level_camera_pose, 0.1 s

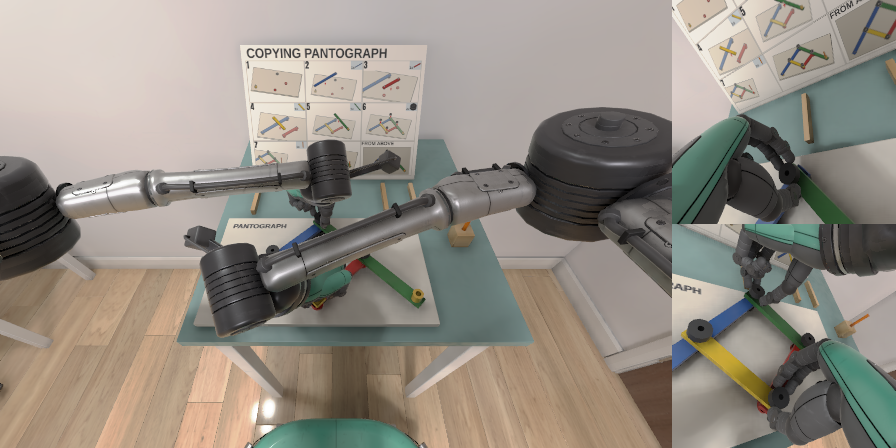R -34 414 201, 0 100 -1, 61 0 79, 21, tips 15 28 124, 24 65 125, 6 65 124, -10 43 56, -22 42 51. L -32 414 369, 1 100 0, 37 -1 -93, 23, tips 15 -27 124, 24 -65 125, 6 -65 125, -10 -40 66, -21 -39 60. Base. Head 0 40. Camera 473, 0 77 64, 100 0 0
R491604300500600499561500579021t500500500i500500500m500500500r500500500l500500500 L492603342501600500537499407023t500500500i500500500m500500500r500500500l500500500 B500500500 E500500

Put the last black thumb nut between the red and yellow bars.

R491603300500600499528501596027t500497500i500503500m500503500r500499500 L492603342501600500537500407018t500498500i500503500m500502500l501500499
